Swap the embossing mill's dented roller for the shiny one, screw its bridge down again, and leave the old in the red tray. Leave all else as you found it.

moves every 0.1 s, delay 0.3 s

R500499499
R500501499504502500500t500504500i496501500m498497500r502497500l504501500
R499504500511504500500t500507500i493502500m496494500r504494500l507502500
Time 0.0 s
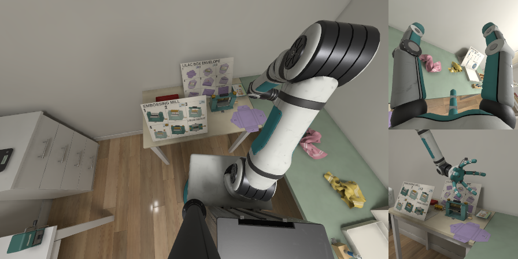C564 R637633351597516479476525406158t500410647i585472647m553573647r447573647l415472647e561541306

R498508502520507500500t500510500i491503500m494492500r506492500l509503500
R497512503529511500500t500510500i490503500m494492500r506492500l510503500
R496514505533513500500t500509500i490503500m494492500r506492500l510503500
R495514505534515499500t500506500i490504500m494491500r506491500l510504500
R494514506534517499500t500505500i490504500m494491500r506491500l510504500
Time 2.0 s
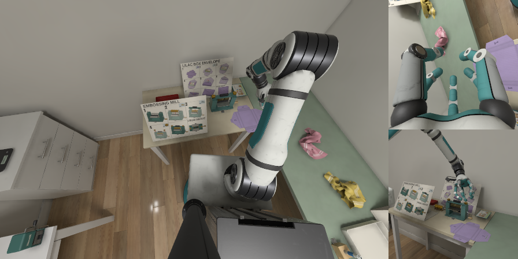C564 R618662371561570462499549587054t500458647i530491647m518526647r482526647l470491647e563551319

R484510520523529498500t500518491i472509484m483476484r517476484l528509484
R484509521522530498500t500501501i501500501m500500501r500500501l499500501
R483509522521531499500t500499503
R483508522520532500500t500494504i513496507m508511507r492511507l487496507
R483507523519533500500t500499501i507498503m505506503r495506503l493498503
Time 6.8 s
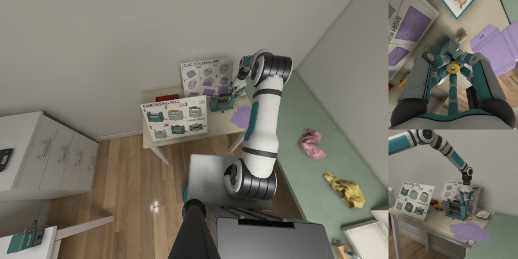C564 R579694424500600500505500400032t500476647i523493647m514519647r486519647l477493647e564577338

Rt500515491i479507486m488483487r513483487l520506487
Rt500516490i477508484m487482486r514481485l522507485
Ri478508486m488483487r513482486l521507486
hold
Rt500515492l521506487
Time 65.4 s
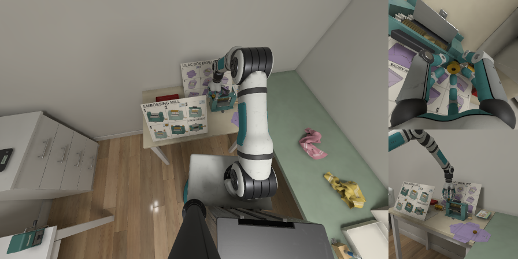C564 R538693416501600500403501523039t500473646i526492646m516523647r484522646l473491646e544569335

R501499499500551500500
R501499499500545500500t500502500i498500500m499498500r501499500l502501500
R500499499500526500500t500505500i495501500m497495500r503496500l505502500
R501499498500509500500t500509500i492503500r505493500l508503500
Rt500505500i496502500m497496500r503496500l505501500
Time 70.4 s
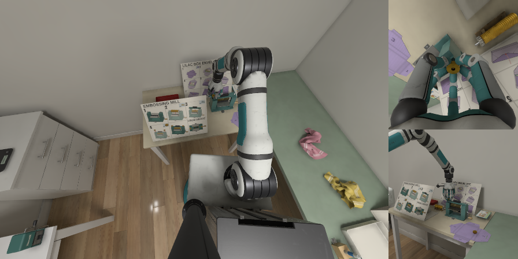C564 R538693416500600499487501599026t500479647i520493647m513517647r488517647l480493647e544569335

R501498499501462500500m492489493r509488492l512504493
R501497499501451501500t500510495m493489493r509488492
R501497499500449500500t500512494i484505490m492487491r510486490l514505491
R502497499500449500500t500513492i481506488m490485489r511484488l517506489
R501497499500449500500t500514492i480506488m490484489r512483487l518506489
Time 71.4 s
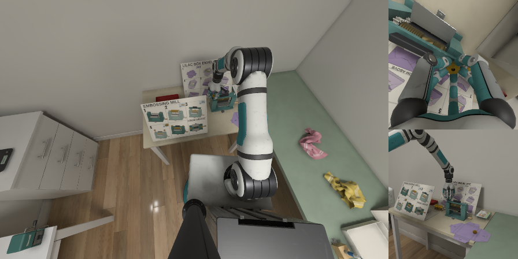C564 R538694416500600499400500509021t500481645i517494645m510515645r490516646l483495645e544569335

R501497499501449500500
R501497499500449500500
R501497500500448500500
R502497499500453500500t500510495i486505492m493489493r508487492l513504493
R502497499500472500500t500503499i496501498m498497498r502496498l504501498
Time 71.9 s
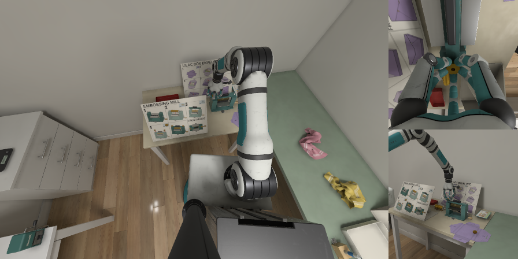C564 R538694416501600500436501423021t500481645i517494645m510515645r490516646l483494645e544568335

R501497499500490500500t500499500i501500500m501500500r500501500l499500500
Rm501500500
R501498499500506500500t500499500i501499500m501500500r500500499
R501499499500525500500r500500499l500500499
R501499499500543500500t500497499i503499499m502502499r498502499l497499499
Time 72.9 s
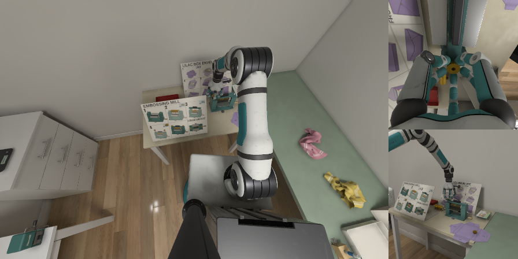C564 R538693416501600500430500429033t500476645i523492645m514520646r486520646l477493645e544568335

R501499499500551500500
R501499499500551500500
R501499499500551500500
R500499499500551501500
R501499499500551501500
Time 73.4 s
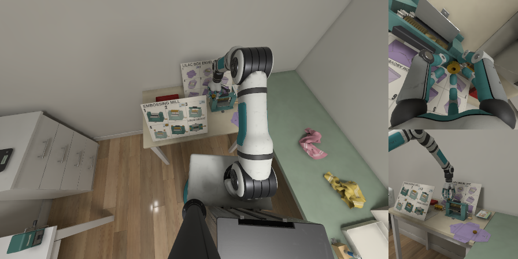C564 R538693416501600500402501518040t500472647i526491646m516523647r484522647l473491646e544568335

R501499499500551500500
R501499499500551500500
R501499499500541500500t500503500i498501500m498497500r502498500l502501500
R501499499500522500500t500505500i495502500m496494500r504495500l505502500
Rt500505500i491503500r503496500l508503500
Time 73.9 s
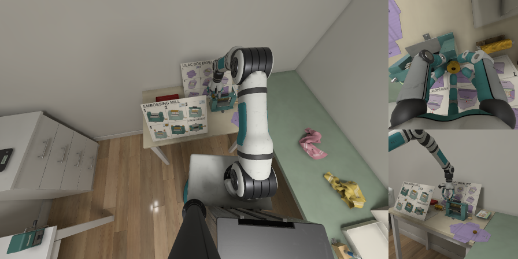C564 R538693416500600499450501587040t500472647i526491646m516523647r484522647l473491646e544569335

Rt500505500i496501500m497495500r503496500l506502500
Rt500505500i495501500m497495500r503496500l504501500
Rt500501500i499500500m499499500r500499500l501500500
Rt500505497i491503496m495493495r504493496l508502496
R501499498500490500500t500511494i484505491m490486490r509487491l516505491
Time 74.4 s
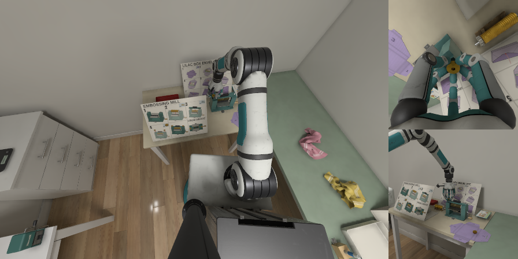C564 R538693416500600499487501599027t500478647i520493647m512517647r487518647l480494646e544569335

R501499499500470500500t500515491i479507486m487482486r512483487l521507487
R501498499500455500500r512485489
R501497499501450500500i480505488
R501497499501449500500l518508488
R501497499500448500500m489482488
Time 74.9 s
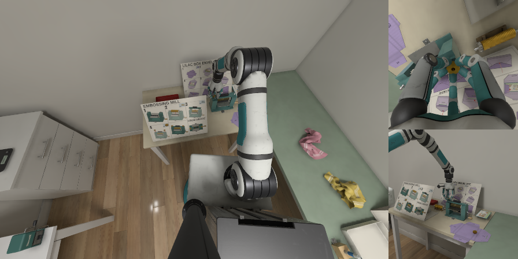C564 R538694416500600499458501591021t500481645i518495645m511516646r489514645l482493645e544569335

R502497499500448500500
R502497499500449500500
R501497499500449500500
R501497499500449500500
R501497499500449500500
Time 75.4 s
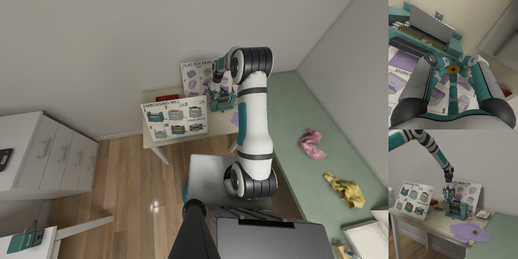C564 R538694416500600500403500526021t500482645i518495645m511516646r490515645l482494645e544568335

R501497499500448500500
R501497499500448500500t500512493i480504488m488482487l518509489
R502497499500449500500
R502497499501450500500t500511494i482503489m489484489r510487490l516508490
R501497499501464500500t500505498i492502496m495492496r505494496l508503496
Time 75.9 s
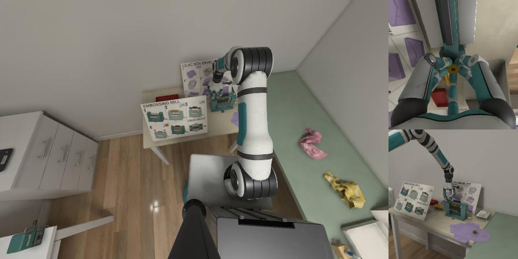C564 R538693416500600500431500428021t500482645i518495645m511516646r490515645l482494645e544568335

R501497499500484500500t500499500i500501500m500500501r500499500l500499500
Ri501500500m500501500r500501500
R502498499500501500500m500500499l500500499
R501499499500516500500t500500499i500499499m501500498r500500499l500500499
R501499499500537500500t500498499i501499499m501501499r499501499l499500499
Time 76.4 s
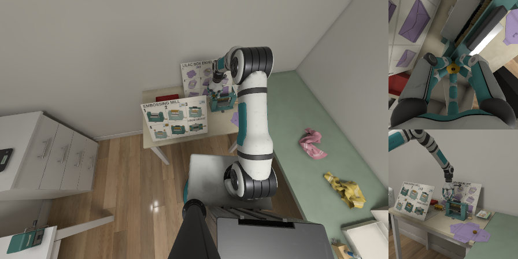C564 R538693416500600500486500401024t500480646i519495646m512517647r489516646l481494646e544568335

R501499499500548500500t500494500i506498500m504505499r496504499l494498500
R501499499500551500500t500493501i506498501m504505501r495505500l494498501
R501500498500551500500i506498501m503504501r496505501
R501500498501551500500r498503501l497499501
R501499499501551500500
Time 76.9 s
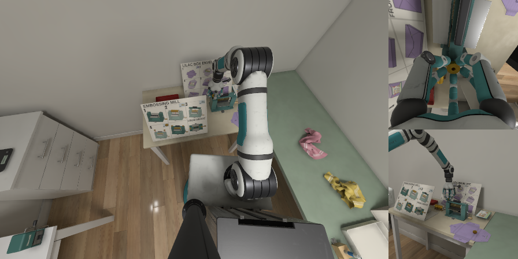C564 R538693416501600500436500423032t500476645i522493645m514520645r486519645l478493645e544568335

R501498499500551500500
R501499499500551500500
R501499499500551500500
R500499499500551501500
R501499499500551501500
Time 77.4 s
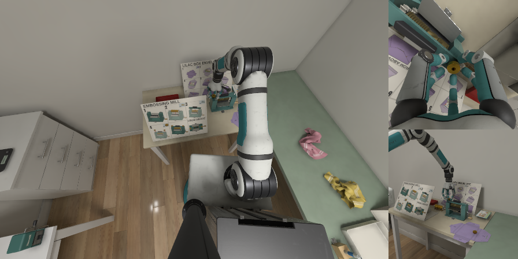C564 R538693416501600500400501500039t500472646i526492646m516522646r484523646l474491646e544568335

R501499499500551500500
R501499499500551500500
R501499498500547500500t500501500i499500500m499499500l501501500
R501499498500530500500t500504500i496501500m497496500r502497500l504502500
R501499499500512500500t500508500i492502500m495493500r504494500l507503500
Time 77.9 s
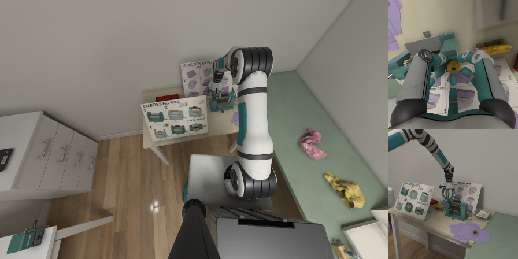C564 R538693416500600500452500588039t500472646i526492646m516522646r484523646l474491646e544568335

Rt500509500i494502500m497496500r506492500l504501500
Rt500504500i495501500m497496500r502497500l505501500
Rt500503500i496501500m498497500r502497500l505501500
Rt500503499i495502498m497496498r502497498l504501498
R501499499500496500500t500508495i488504493m493490493r507491494l510503494
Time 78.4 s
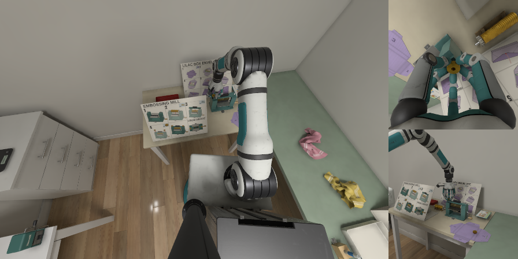C564 R538693416500600499487501599026t500480646i521493647m512517647r488517646l479493646e544569335

R501499499500478500500t500511494i484505491m491487491r509488492l514504492
R501498499501459500500l513504492
R501497499501451500500i485505491r510489492
R501497499500449500500t500513493i482506489m490485489r511487490l516505490
R501498499500448500500t500514492i480506488m489483488r513485489l518506489
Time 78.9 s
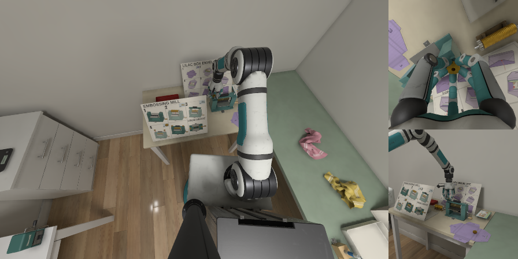C564 R538693416500600499465501594021t500482646i519494646m511515646r488515645l482494645e544569335

R501498499500448500500
R501497499500449500500
R501497499500449500500
R501497499500449500500
R501497499500449500500
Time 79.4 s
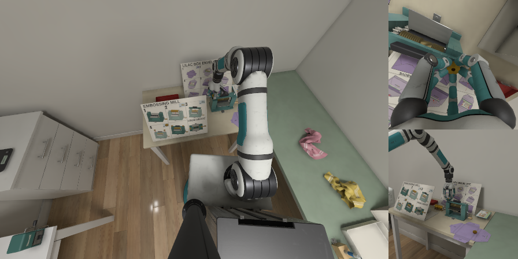C564 R538693416500600500406500533021t500482645i518494646m510515646r488515645l483495645e544568335

R501497499500449500500
R501497499500448500500
R501497499500448500500
R501497499500449501500
R501497499500457501500t500508496i488504493m493489493r508491494l511503494
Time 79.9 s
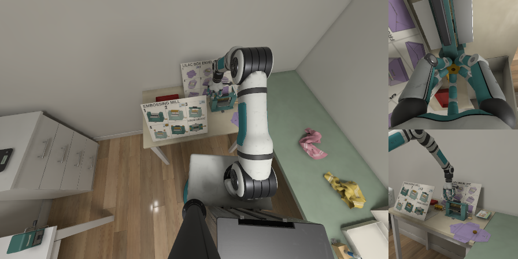C564 R538693416501600500425500434021t500482645i518494646m510515646r488515645l483495645e544568335

R501497499501476500500t500501499i498501499m499498499r502498499l502501499
R501497499501492500500t500499500i501500500m500501500r500501500l499500500
R501498499500499500500
R501498499500510500500t500499500m500500499r500500499
R501499498500530500500i501499499m501500499r500500499l500500499
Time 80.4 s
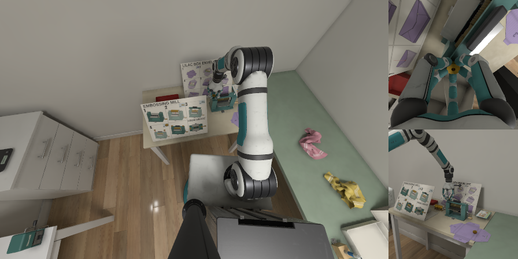C564 R538693416500600500486500401023t500481646i519494646m511516646r488515646l482494645e544568334

R501499498500546500500t500496499i504499499m502503499r498503499l497498499
R501499499500552500500t500494500i507498500m504506500r496506500l493497500
R501499499500553500500t500494501m505506501r497506501l493497501
R501500499500553500500i504499501m503503501l495498501
R501500499500553500500t500498501l498499501
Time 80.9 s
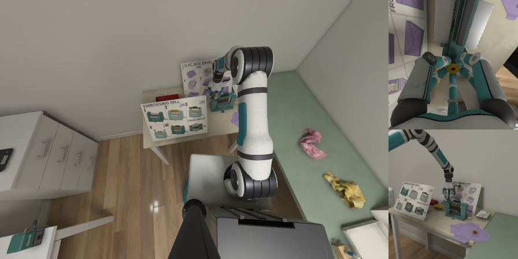C564 R538693416500600500440500420029t500478645i521493645m513518645r486518645l479494645e544568335

R501499499500553500500
R501498498500553500500t500499500
R501499498500553500500
R501499499500552500500
R501499499500552500500
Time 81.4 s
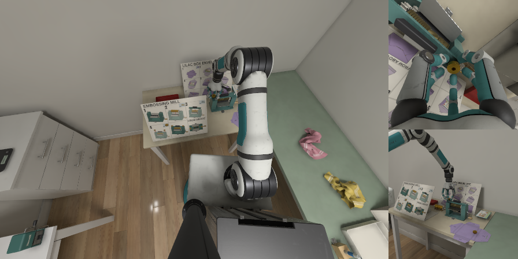C564 R538693416501600500400501507039t500473647i526491646m516523646r484522646l473491646e544568335

R501499499501553500500
R501499499501553500500
R501499499500545500500t500503500i498501500m499498500r501499500l502501500
R501499499500525501500t500506500i495502500m497495500r503496500l505502500
R501499499500508501500t500505500i492503500m495493500r505493500l508503500
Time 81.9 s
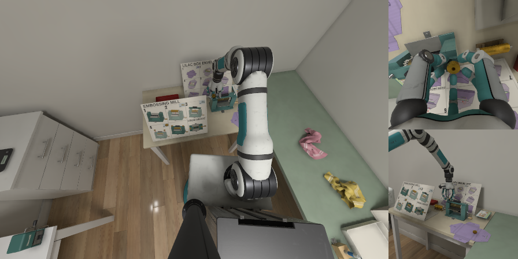C564 R538693416501600500452500588040t500472647i526491646m516523646r484522646l473491646e544568335

R501499499500502500500t500505500i496501500m497496500r505493500l504501500
Rt500505500i495501500m497496500r502497500l505501500
Rt500502499i498500499m499499499l502500499
R501498499500491500500t500506496i490503495m494492495r505493495l510503495
R501498499500470500500t500512493i483506490m489485490r510486490l517506490
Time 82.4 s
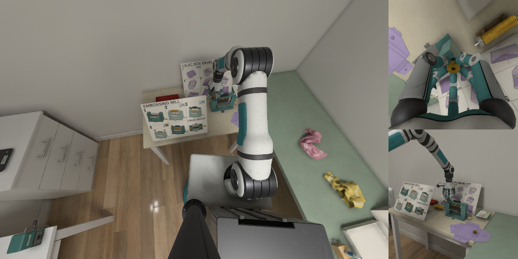C564 R538693416500600499484501599026t500479647i521493646m513517647r488516646l479493647e544568335

R501498499500453500500t500515492i480507488m487481487r512483488l519507488
R501497499500448500500i481506488m489482487r511485489
R501497499500447501500t500513493m490482488
R501497499500447501500
R501497499501447500500i481505489m491481488
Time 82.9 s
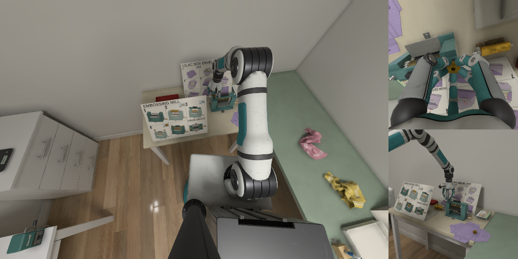C564 R538693416500600499447501585021t500481645i518495645m510516646r489514645l483494645e544568335

R501497499501447500500l517508490
R501497499500447500500
R501497499500447500500
R501497498500447500500
R502497498500448500500
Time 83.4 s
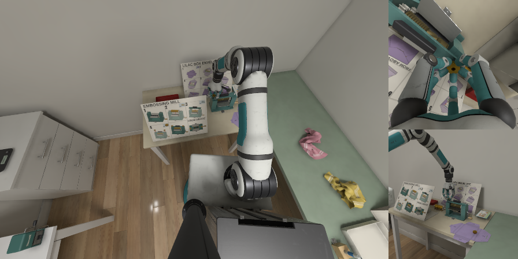C564 R538693416500600500400500491021t500481645i518495645m510516646r490515645l483494645e544568335

R502497499500449500500
R502497499500449500500
R502496499500454500500m491480488r510485490l517508489
R502494499500473500500
R502493499500491500500
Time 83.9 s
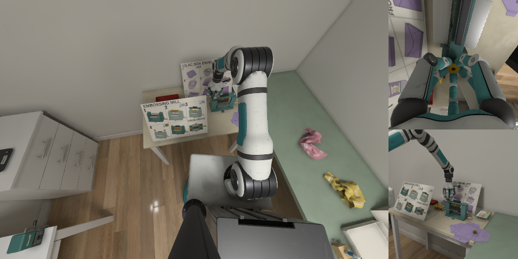C564 R538693416501600500453500412021t500481645i518495645m510516646r490515645l483494645e544568334

R501491499
R501489499
R501489498
R501491498
hold
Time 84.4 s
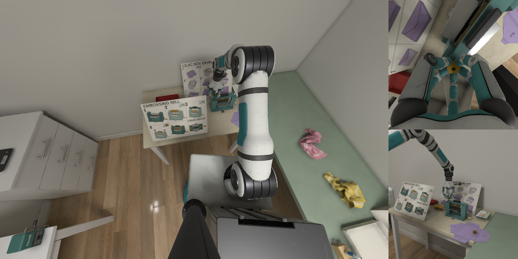C564 R538690416501600500486500401021t500481645i518494645m511515646r490515645l483494645e544567334

Ri480506488m491480487
hold
R501498499
hold
Rr508485491
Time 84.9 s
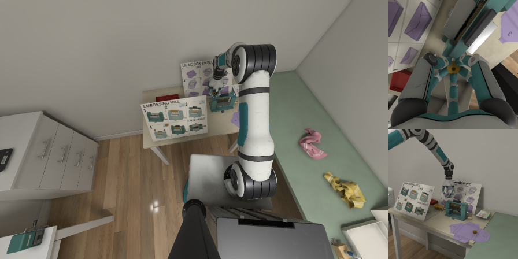C564 R538687416501600500485500401021t500481645i518494646m511515646r491515645l483494645e544565333

R502500493501505501500
R505502484501513501500
R508504472500523500500
R510506462500532500500
R510512457500537500500
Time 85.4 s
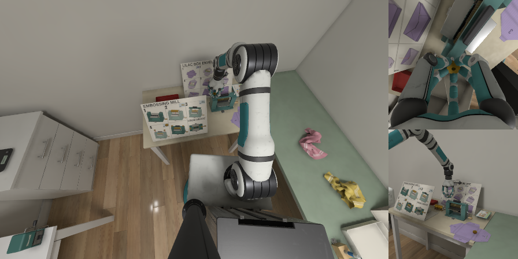C564 R538687414500600501480501402021t500481645i518494646m511515646r491515645l483494645e544564332

R510521457499538500500
R507533464499533500500
R503543474500526500500
R499549482500519500500
R498549487500514500500
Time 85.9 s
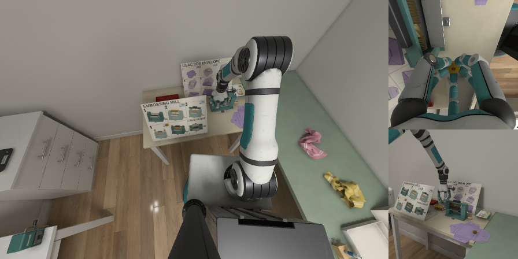C564 R542694396500600500430500428021t500481645i518494646m511515646r491515645l483494645e546556326

R498543491500510500500
R500534495i481507488r507485491l516507490
R501523498501501500500
R501515499t500512493m490481487r507486491l516506490
R500508499t500506497i491504495m496490495r503493496l508503496
